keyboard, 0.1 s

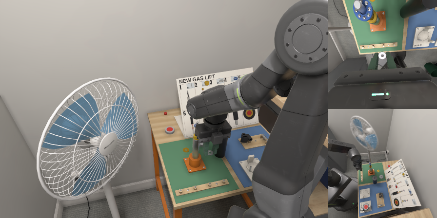R 147 586 553, 0 100 1, 97 0 22, 23. Base. Camera 765, -2 58 81, 100 3 0

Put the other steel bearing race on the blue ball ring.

> a4 r19 w11 x23
